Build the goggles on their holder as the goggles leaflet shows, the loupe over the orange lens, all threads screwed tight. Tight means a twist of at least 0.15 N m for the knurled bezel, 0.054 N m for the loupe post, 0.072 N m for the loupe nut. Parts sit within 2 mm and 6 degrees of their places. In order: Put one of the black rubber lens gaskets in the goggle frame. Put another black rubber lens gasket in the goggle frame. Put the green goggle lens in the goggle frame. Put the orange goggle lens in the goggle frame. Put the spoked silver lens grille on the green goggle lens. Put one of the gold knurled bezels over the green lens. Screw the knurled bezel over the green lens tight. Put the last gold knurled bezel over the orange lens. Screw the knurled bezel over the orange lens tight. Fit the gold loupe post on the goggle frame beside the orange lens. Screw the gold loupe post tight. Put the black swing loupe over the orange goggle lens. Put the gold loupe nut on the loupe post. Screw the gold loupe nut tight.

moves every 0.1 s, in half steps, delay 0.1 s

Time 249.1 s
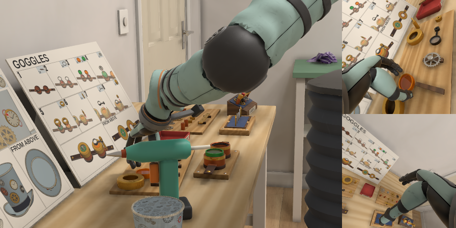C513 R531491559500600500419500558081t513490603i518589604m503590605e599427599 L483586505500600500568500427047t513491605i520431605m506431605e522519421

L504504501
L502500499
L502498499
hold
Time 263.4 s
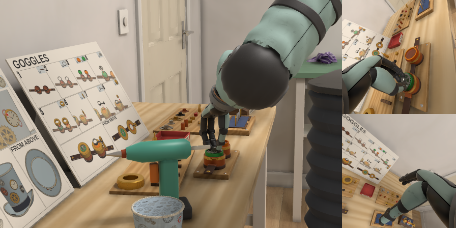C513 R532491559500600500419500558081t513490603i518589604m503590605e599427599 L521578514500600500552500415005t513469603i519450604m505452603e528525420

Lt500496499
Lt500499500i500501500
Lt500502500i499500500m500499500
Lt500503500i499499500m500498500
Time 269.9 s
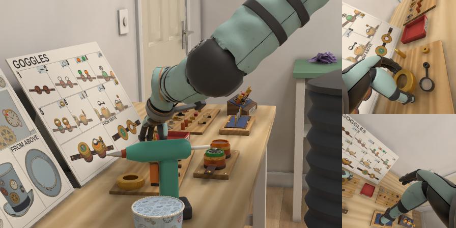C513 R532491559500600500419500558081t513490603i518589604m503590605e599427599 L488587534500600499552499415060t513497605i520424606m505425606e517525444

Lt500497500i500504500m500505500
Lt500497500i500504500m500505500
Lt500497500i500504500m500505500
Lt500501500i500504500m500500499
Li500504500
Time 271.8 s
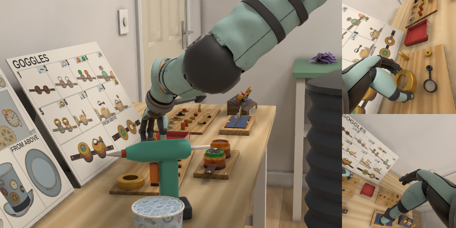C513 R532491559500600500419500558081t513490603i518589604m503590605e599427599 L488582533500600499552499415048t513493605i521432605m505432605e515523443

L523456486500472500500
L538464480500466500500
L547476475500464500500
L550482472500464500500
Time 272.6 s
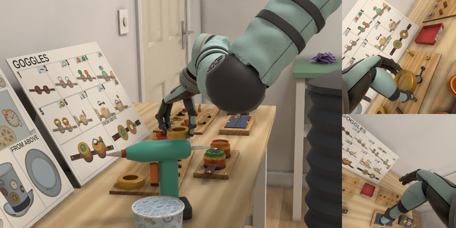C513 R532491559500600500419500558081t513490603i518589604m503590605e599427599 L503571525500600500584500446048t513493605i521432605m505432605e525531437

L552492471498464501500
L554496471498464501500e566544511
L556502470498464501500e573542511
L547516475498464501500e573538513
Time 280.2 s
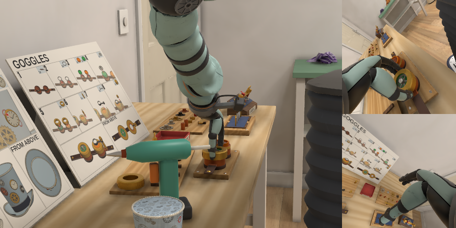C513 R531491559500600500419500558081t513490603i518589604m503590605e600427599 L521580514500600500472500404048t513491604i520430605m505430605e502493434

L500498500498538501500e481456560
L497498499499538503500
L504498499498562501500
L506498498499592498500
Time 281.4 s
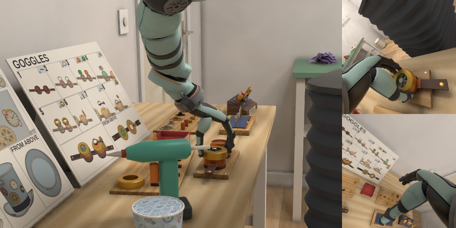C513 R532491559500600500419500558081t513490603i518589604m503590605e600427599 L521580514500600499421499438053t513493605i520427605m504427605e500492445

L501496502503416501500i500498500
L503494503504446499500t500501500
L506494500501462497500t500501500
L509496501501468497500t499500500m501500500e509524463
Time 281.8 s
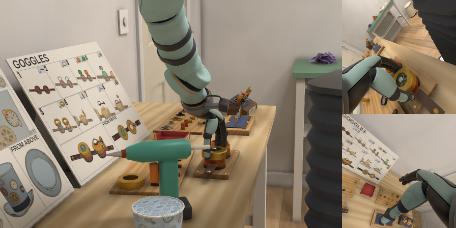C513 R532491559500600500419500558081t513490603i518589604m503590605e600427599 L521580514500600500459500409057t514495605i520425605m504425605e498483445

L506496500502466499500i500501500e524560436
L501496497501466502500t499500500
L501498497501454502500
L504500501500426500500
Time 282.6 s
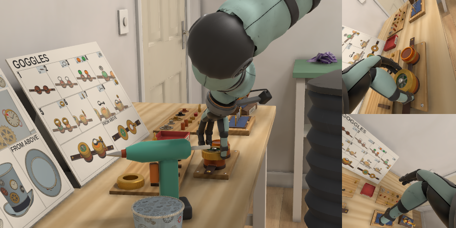C513 R532491559500600500419500558081t513490603i518589604m503590605e600427599 L521580514501600500553499415057t513496605i520426605m505425605e517515423

L503498501499390503500
L503498501499390503500
L506498498497408503500t500496500i500505500m500504500
L508498498497452503500t500499500i500506500m500505500e564544545
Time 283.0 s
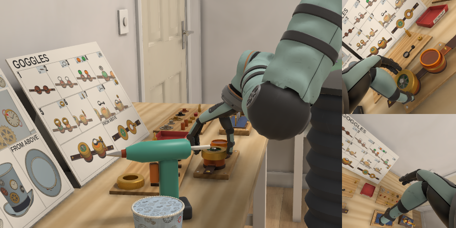C513 R532491559500600500419500558081t513490603i518589604m503590605e599427599 L521580514501600501598499481057t513496605i520426605m505426605e539540432

Lt500501500i500505500m500505500e511508513
L503500501498502501500t500498500i500501500m500501500
L502500499500522500500t500492500i500503500m500501499
L503498501500562500500t500487499i499505500m500503499
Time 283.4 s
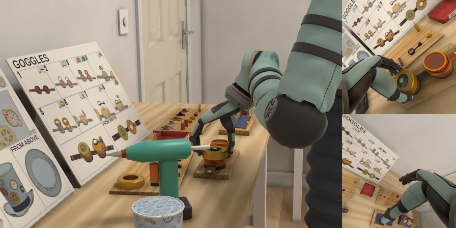C513 R532491559500600500419500558081t513490603i518589604m503590605e599427599 L521580514500600500600500491052t513494605i520430605m505430605e546545438

L503498501500594500500t500487499i499506500m500504499
L502498499500608500500t501488499i499509499m500507499
L502498499499610498500t501488499e399378460
L504498499499608498500
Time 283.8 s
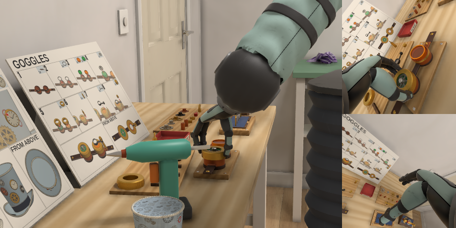C513 R532491559500600500419500558081t513490603i518589604m503590605e600427599 L521580514499600500570500429048t513492604i520430605m505430605e526528426

L504498499499610498500
L506498498499610496500
L504498499501594496500e426386565
L499496498501562497500
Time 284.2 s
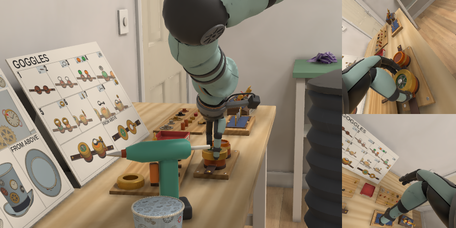C513 R531491559500600500419500558081t513490603i518589604m503590605e599427599 L522580514500600499496499400048t511492604i520431605m505430605e509503427

L499496498501538497500t504487499
L504496499499530498500
L508498500499530498500e474438577
L503500503498528501500e483458566
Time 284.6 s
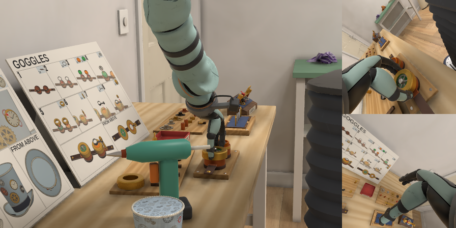C513 R532491559500600500419500558081t513490603i518589604m503590605e600427599 L522580514501600500465501406048t512492604i520431605m505431605e500487440

L501500502499526503500e505524490
L501496497500528500500e517556453
L502498493498554501500t499487499i499507500m500504500
L503498497500586500500
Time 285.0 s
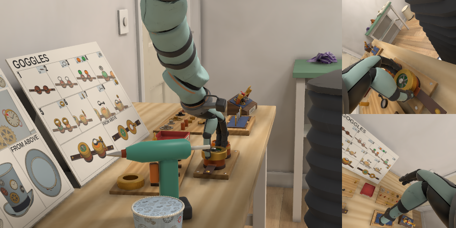C513 R532491559500600500419500558081t513490603i518589604m503590605e600427599 L521580514500600500444499417048t514491604i520430605m505430605e499488441

L504498499499602498500i499509500m501507499
L503498501499606498500t501490499m501507499
L502496499500578500500t501495500i500503500m500503500
L502496499500534500500t501500500i500499500m499500500
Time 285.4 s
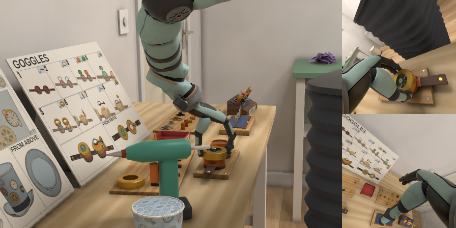C513 R531491559500600500419500558081t513490603i518589604m503590605e600427599 L521580514501600500403501476048t512492604i520431605m505430605e500496449

Lt500501500i500498500m500498500
L503496497499502503500t500501500i500498500m500497500
Lt500501500i500497500m500497500
L503498501500500500500t500502500m500497500
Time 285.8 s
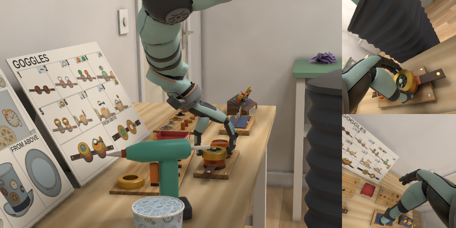C513 R532491559500600500419500558081t513490603i518589604m503590605e600427599 L521580514500600500401500485053t513494604i520428605m504428605e500496453

Lm500499500
L503498501500498500500t500502500
L502498499500466500500m501500500
L502496499500422500500e502488445
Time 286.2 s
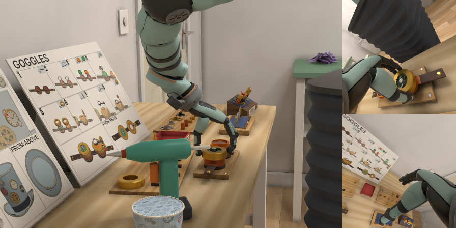C513 R532491559500600500419500558081t513490603i518589604m503590605e600427599 L521580514500600500402500480056t513495604i520426605m504426605e500497453

L502496499501398502500
L501498497501392502500e500464452
L501496497500406500500
L504494501502432499500e494468495
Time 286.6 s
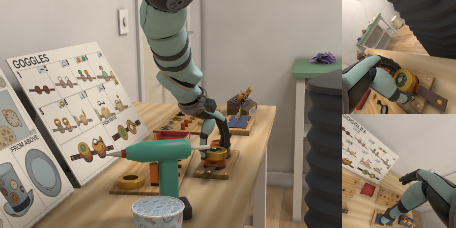C513 R532491558500600500419500558081t513490603i518589604m503590605e600427599 L521580513500600499447499415057t513496604i520426605m505426605e500489441

L508494504504446499500
L508494504502448499500
L504498499500436500500
L501498497501412502500
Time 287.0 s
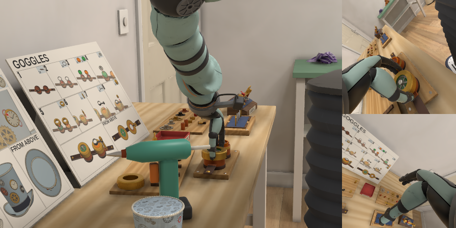C513 R532491559500600500419500558081t513490603i518589604m503590605e600427599 L522580514501600499481499402057t513496604i520426605m505426605e503494434

L499496498501394504500
L497496499501388504500
L498496501501388504500
L501498502499390504500
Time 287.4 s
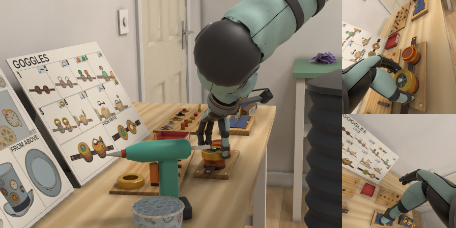C513 R532491559500600500419500558081t513490603i518589604m503590605e600427599 L521580514502600500556499417057t513496604i520426605m505426605e519517423

L500498500499390503500
L501498497499390503500
L505498496497416503500t500494500i500505500m500505500e610578570
L506498498497462503500
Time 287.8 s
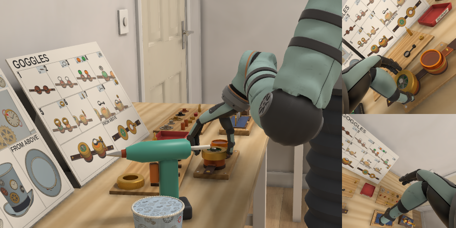C513 R532491559500600500419500558081t513490603i518589604m503590605e599427599 L521580514501600501599499489055t513495604i520427605m505427605e548546436

Li500505500m500505500
L501498497498502501500i500501500m500501500
L502498499498528501500t501493500i499502500m500502499
L503498501501570502500t501488499i499505500m500505499
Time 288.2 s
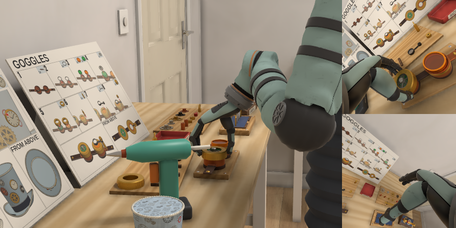C513 R532491559500600500419500558081t513490603i518589604m503590605e599427599 L521580514501600500599499489051t513493604i520429605m505429605e550546438

L502498499500598500500t500487499e371398429
L501500497499608498500t501486499i500507499m500507499
L501500497499610498500t501487499
L504498499499610498500
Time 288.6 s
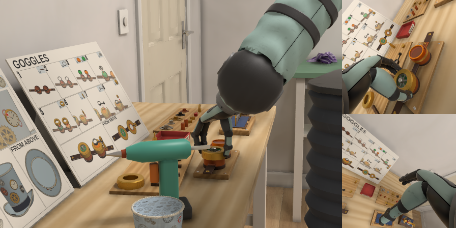C513 R532491559500600500419500558081t513490603i518589604m503590605e599427599 L521580514499600500559500419048t513491604i520430605m505430605e522522423

L504500499499608498500
L504500499501608496500
L502498499501592496500e423386568
L500496500501560497500
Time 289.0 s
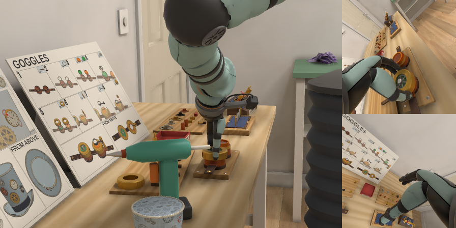C513 R532491559500600500419500558081t513490603i518589604m503590605e600427599 L522580514500600500492500400048t511491604i520430605m505430605e509504427

L502496499499542498500
L504498499499538498500
L501498497500536500500e477444572
L500498500499534503500e494488527
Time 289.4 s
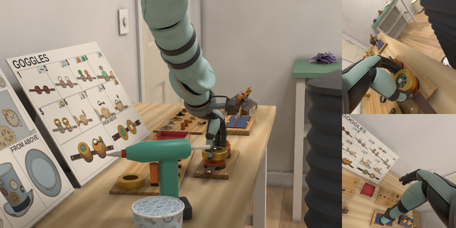C513 R532491559500600500419500558081t513490603i518589604m503590605e600427599 L521580514500600500456501410048t513491604i520430605m505430605e498483445

L503500501499552503500
L504498499500582500500
L503498497499602498500e505546530
L504498499499606498500
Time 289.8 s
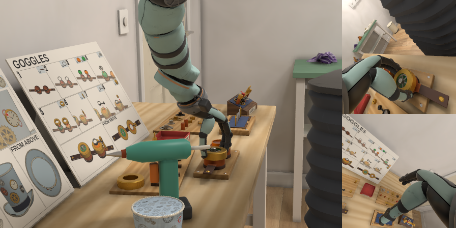C513 R532491559500600500419500558081t513490603i518589604m503590605e600427599 L521580514499600500421499439048t512491604i520430605m505430605e499490444

L503498501499584498500t501494500i500504500m500504500
L504496501500542500500t501500500i501500500m500501500
L504496499498488501500t500501500i500499500m500499500e499494496
L504498499498432501500t500501500i500498500m500498500
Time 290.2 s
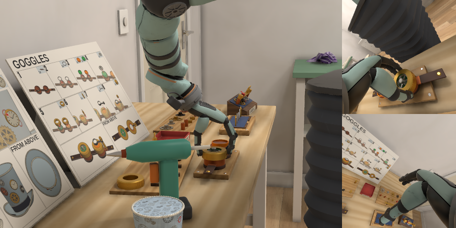C513 R532491559500600500419500558081t513490603i518589604m503590605e600427599 L521580514500600500402500482050t513493604i521429605m505430605e499494454

L501498497501400502500t500502500i499498500m500498500
L501498497501392502500t501502500i500497500m500497500e499466450
L502496499502406499500
L501494502502436499500
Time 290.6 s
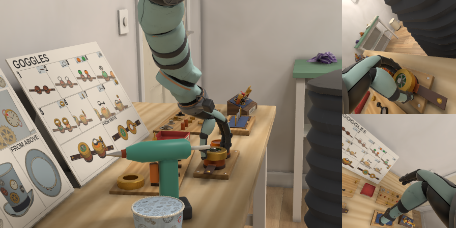C513 R532491558500600500419500558081t513490603i518589604m503590605e600427599 L521581513499600499438499422055t513494604i520426605m505426605e499489444

L507494502501460497500t500501500e494470514
L509496503501468497500t500501500
L507496502502466499500e520552437
L501496497501464502500
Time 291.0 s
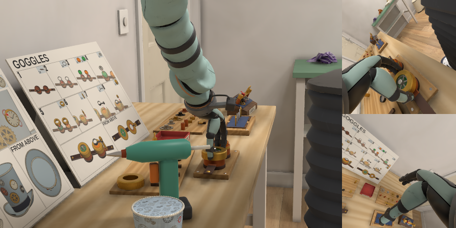C513 R532491559500600500419500558081t513490603i518589604m503590605e600427599 L522580514501600499466500406057t513496604i520425605m505425605e499485443

L501498497501456502500
L502498499501428502500
L500498500501402502500
L498496501501390504500
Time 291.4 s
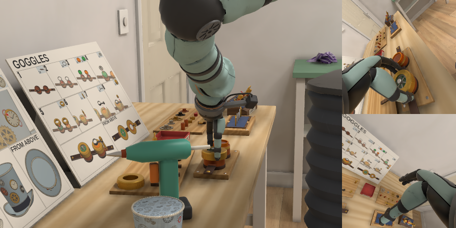C513 R532491559500600500419500558081t513490603i518589604m503590605e600427599 L522580514501600499511499401057t513496604i521425605m505425605e508502428

L500496500501388504500i499500500e580614494
L503496501501388502500
L503498501499390503500
L502498499499390503500
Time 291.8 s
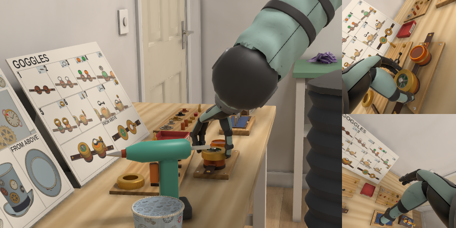C513 R532491559500600500419500558081t513490603i518589604m503590605e600427599 L521580514502600501587499451057t513496604i520425605m505425605e531533428

L506498498499406503500t500495500i500505500m500504500
L508500500497448503500t500494500i500506500m500505500e572548549
Li500506500m500505500
L503498501499502503500t500498500i500501500m501500500
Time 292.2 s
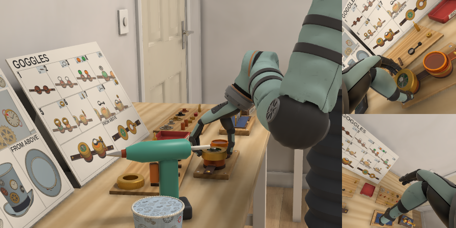C513 R532491559500600500419500558081t513490603i518589604m503590605e599427599 L521580514501600501600499493051t513493604i520429605m505429605e547545437

Lt500494500i500503500m500501500
Lt501489499i500505500m500504499
Lt501487499i500507500m500505499
Lt501486499i500508500m500506499
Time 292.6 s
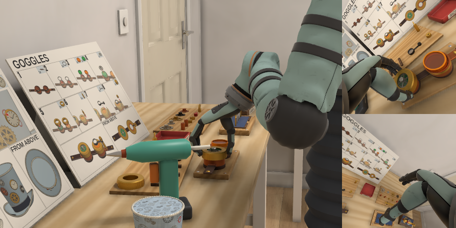C513 R532491559500600500419500558081t513490603i518589604m503590605e599427599 L521580514500600500600500492049t513492604i520430605m505430605e547545437

hold
L503498501500514500500
L501498502500556500500
L503498501500592500500
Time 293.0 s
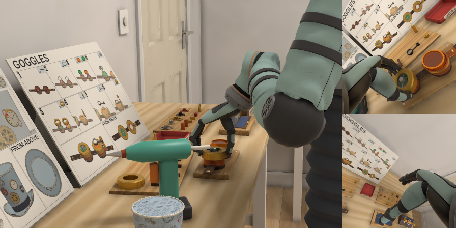C513 R532491559500600500419500558081t513490603i518589604m503590605e599427599 L521580514500600500596500473048t511491604i520430605m505431605e539540433

L502498499499606498500e380384444
L502498499499608498500
L504500501499608498500
L506500500499610498500
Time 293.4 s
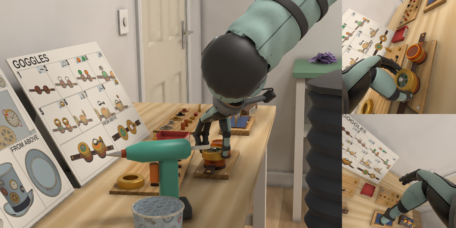C513 R531491559500600500419500558081t513490603i518589604m503590605e599427599 L521580514499600499547500412048t512491604i520430605m505431605e517516424

L506500498501610496500t503486499i499508500e419380536
L506498498501598496500
L502496499501568497500t506487499i499508499
L502498499499542498500
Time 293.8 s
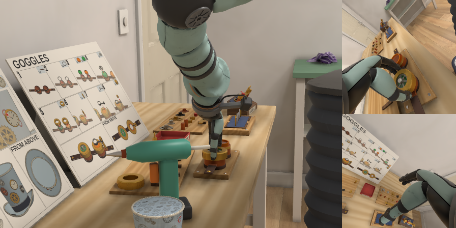C513 R531491559500600500419500558081t513490603i518589604m503590605e600427599 L521580514500600500479500402048t512491604i520430606m505430605e503493434

L506498500499534498500
L511498501499532498500e472426597
L503500503500530500500e480416630
L503498501500530500500
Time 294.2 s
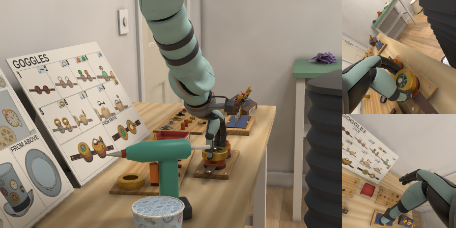C513 R531491559500600500419500558081t513490603i518589604m503590605e600427599 L521580514500600501458501409048t513492604i520430605m505431605e498482446

L506496498498546501500e510436639
L506496500498572501500e522454631
L506498498498592501500t500486499e524486602
L505498496497600499500e523504581
